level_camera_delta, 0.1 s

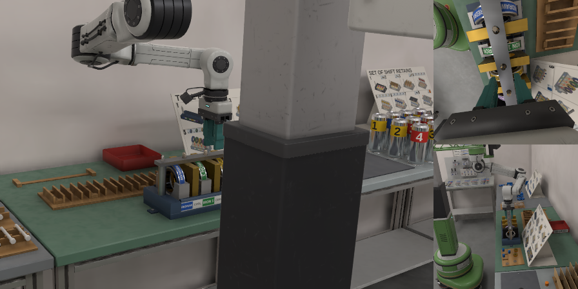R 10 416 1575, 1 100 0, -58 0 81, 37. Base. Camera 584, 1 26 97, 100 -5 0

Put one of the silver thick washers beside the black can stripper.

R500476500 B500500500
